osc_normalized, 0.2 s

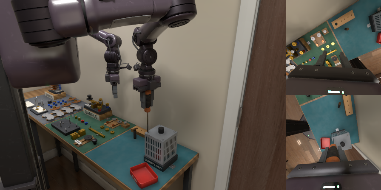R 396 46 294, 0 0 -100, 96 28 0, 29. L 316 342 247, 0 0 -100, -9 -100 0, 44. Base. Camera 116 -721 647, 30 88 -36, 94 -33 -1

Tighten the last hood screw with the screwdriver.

[0.010, 0.003, -0.001, 0.003, 0.004, -0.651, 1.00, 0.000, 0.000, 0.000, 0.000, 0.000, 0.000, 0.20, 0.000, 0.000, 0.000]
